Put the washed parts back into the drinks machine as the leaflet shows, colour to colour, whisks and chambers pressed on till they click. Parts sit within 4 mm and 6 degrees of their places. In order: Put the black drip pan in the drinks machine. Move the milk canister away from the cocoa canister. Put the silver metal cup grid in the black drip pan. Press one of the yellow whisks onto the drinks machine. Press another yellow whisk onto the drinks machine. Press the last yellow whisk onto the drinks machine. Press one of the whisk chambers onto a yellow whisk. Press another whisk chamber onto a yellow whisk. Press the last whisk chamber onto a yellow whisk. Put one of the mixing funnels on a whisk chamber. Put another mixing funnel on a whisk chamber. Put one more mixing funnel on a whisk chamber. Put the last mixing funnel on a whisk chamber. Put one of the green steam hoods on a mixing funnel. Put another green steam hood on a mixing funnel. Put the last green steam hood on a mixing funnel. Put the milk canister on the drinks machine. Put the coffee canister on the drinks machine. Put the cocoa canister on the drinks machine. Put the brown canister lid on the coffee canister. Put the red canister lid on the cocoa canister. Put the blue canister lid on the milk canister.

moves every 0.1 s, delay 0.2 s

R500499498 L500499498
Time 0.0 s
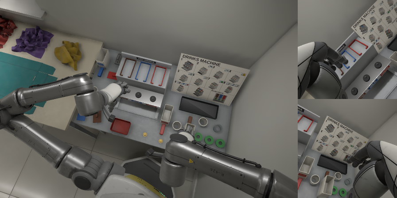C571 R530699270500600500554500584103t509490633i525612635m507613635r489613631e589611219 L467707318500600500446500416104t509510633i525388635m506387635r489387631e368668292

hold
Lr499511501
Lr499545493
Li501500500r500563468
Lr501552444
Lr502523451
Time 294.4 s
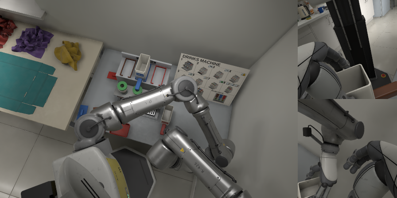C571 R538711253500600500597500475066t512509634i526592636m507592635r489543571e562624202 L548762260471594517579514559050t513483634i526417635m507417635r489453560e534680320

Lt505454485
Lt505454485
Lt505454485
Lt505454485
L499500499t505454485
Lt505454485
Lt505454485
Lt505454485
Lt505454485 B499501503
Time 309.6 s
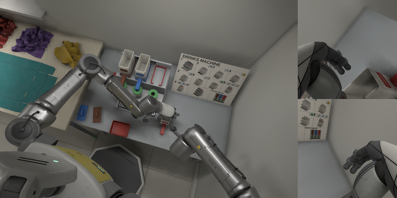C571 R556733276500600500593500536066t512509634i526592636m507592635r489543571e571640202 L529780322507597525404500529067t512491634i526407636m507407635r489456571e428701357

hold
hold
R498498501 L498498501
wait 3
L499507499t500502500i500498500m500498500
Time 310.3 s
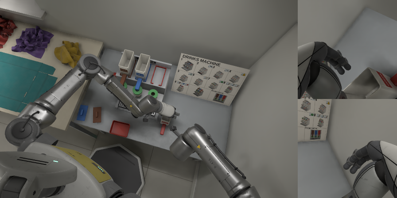C571 R556733276500600500593500536066t512509634i526592636m507592635r489543571e571640202 L529780322508597525404500529067t512491634i526407636m507407635r489456571e428701357

L499516499
L499524499500499500500
L499527499
L499524499
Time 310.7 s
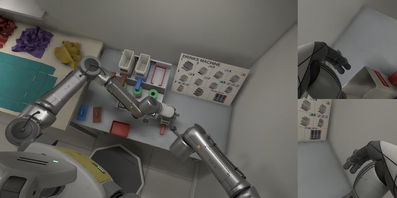C571 R556733276500600500593500536066t512509634i526592636m507592635r489543571e571640202 L529784322507597525404500529070t512492634i526406636m507406635r489456571e428704357

L498518499
L498510500
hold
hold
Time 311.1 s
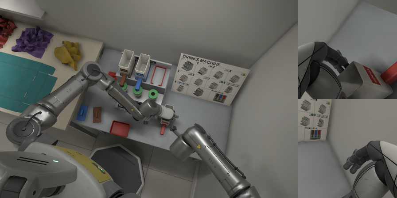C571 R556733276500600500593500536066t512509634i526592636m507592635r489543571e571640202 L529794322507597525404500528071t511493634i526405636m507406635r489456571e428712354

hold
Lt500497500i500503500m500503500
Lt501496500i500504500m500505500
Li500504500m500505500
Lt501496500i500504500m500505500
Lt501496500i500504500m500505500
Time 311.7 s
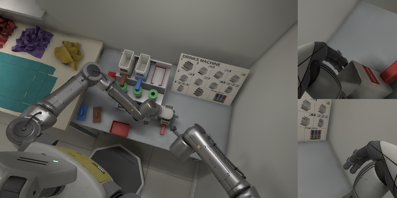C571 R556733276500600500593500536066t512509634i526592636m507592635r489543571e571640202 L529794322507597525404500528065t512490634i526409636m507409635r489456571e427713353

Lt501496500i500505500m500505500
Lt501496500i500505500m500505500
Lt501496500i500505500m500505500
Lt500501500i500505500m500499500
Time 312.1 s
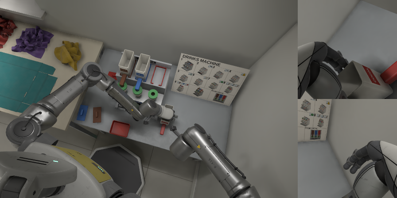C571 R556733276500600500593500536066t512509634i526592636m507592635r489543571e571640202 L529794322507597525404500528055t513486634i526414636m507415635r489456571e427713353

Lt500491499i500504499m500504499
Lt502473495i499511498m500512497r500500498
Lt504457488i498519496m499520494r500500497
L499494499t505455486i498522495m499521493r500500497
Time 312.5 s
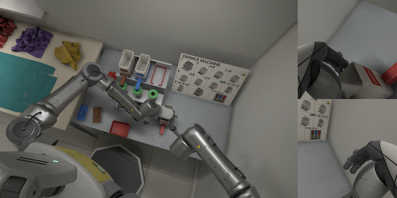C571 R556733276500600500593500536066t512509634i526592636m507592635r489543571e571640202 L529794322507597525404500528052t513485634i526417635m507416635r489456571e427713353

L499485499t505454485i498524494m499524492r500500497
L499472500t505455485r500500497e504476507
L499460501t505455485r500500497
L498451500t505455484r500499497
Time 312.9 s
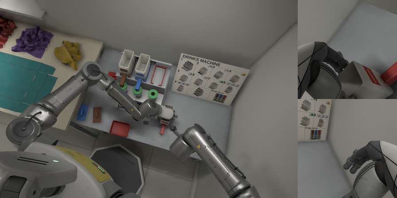C571 R556733277500600500593500536066t512509634i526592636m507592635r489543571e571640202 L529791322507597525404500528049t513483634i526417635m507417635r489456567e428709355

L498446499t505455484r500499497
L499442500t505455484r500499497e503453509
L499441501t505455484e503450507
L498441502t505455485r500499498e499449506
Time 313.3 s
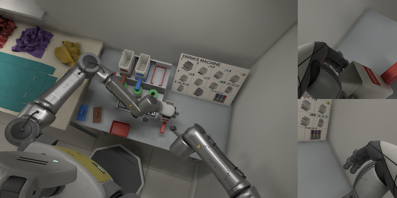C571 R556733276500600500593500536066t512509634i526592636m507592635r489543571e571640202 L529771322508597525404500528049t513483634i526417635m507417635r489455563e428692359

L497442504t505455485e497448504
L496442507t505455484r500499499
L495442511t505455484
L492444517t505455484
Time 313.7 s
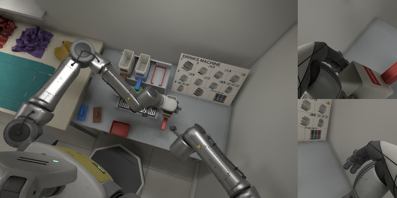C571 R556733276500600500593500536066t512509634i526592636m507592635r489543571e571640202 L529750323508596525404500528049t513483634i526417635m507417635r489454561e427677361

L489448524t505455484
L486456532t505455484
L484465540t505455485
L482474547t505455485e471475503
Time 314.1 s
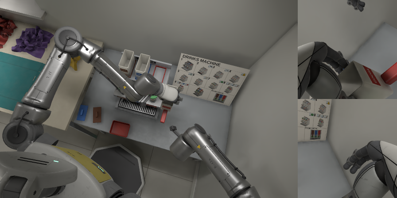C571 R556733276500600500593500536066t512509634i526592636m507592635r489543571e571640202 L526725331508597525404500528049t513483634i526417635m507417635r489454560e417654363

L480483550t505455484
L479489551t505455484
L480495549t505455484
L484499541t505455484
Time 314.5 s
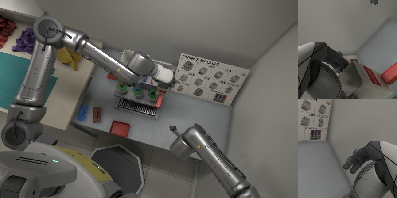C571 R556733276500600500593500536066t512509634i526592636m507592635r489543571e571640202 L519716351508597525404500528049t513483634i526417635m507417635r489454560e405647364

L488505528t505455484
L493510515t505455484
L496514505t505455485
L498512500t505455485
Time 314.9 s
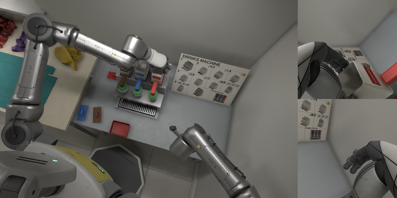C571 R556733277500600500593500536066t512509634i526592636m507592635r489543571e571640202 L513717366508597525404500528049t513483634i526417635m507417635r489454560e399648366

Lt505455484
Lt505455484e504498499
Lt505455484
Lt505455484
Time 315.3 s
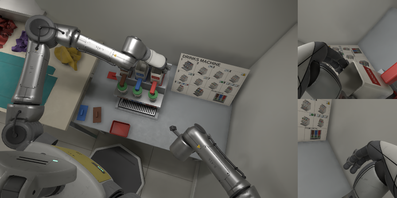C571 R556733277500600500593500536066t512509634i526592636m507592635r489543571e571640202 L513721367507597525404500528049t513483634i526417635m507417635r489454560e400650366

Lt505455484
Lt505455484
L498500500t505455485
L497505504497500497500t505455485
L496510509495499494500t505455484
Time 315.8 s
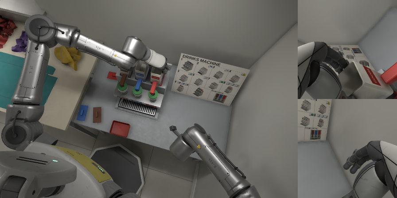C571 R556733277500600500593500536066t512509634i526592636m507592635r489543571e571640202 L513721367507597525404500528049t513483634i526417635m507417635r489454560e400649366

L495513512494499492500t505455484
R498499500 L495513511494500492500t505455484
L496512506496500494500t505455484
L498509502t505455484
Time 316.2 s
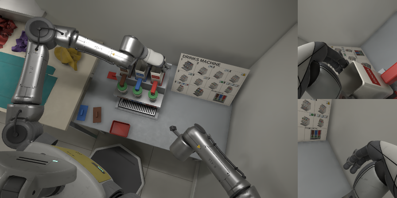C571 R556733277500600500593500536066t512509634i526592636m507592635r489543571e571640202 L512726371516597517404511527049t513483634i526417635m507417635r489454560e395656368

L498505500t505455484
L498502500t505455484
L497500503500500501500t505455484
L497500504t505455484i497524494
